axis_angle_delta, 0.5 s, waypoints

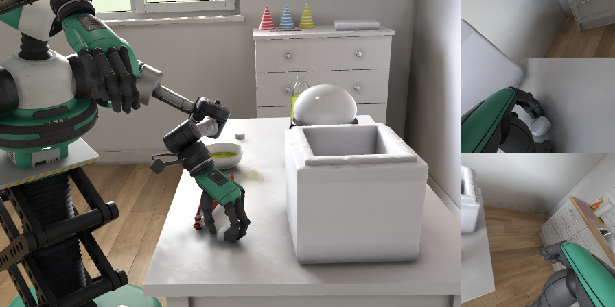R 599 -71 349, 0 0 -100, 100 0 0, 96, tips 15 -12 123, 21 106 124, 4 106 125, -13 107 122, -28 104 102. L 612 142 15, 1 3 -100, -98 -20 -2, 44, tips 15 -17 124, 24 -76 125, 6 -76 125, -10 -41 66, -22 -39 60. Camera 1305 -445 524, -70 62 -34, 67 74 -4

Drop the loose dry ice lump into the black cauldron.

right position: 0.0 0.0 0.0
left position: 0.0 0.1 -0.2; rotation: 0.91 -0.41 0.05 0.2; gripper: 1.9; thumb: 0.1 -0.7 0.0; index: 0.0 0.9 0.0; middle: 0.0 1.0 0.0; ring: 0.0 0.0 0.0; little: 0.0 0.0 0.0
